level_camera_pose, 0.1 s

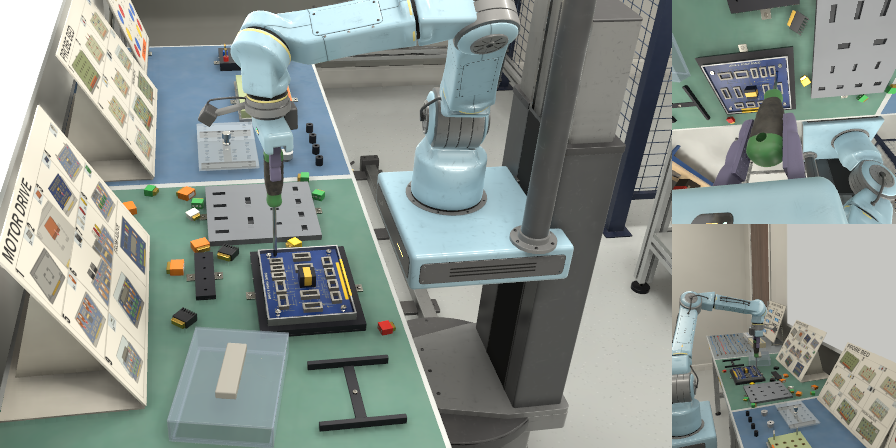R -81 652 1183, 3 100 0, -27 1 96, 31. Base. Camera 852, 2 54 84, 100 -4 0
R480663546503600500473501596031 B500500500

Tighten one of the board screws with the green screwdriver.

R479663546503600501444501583000
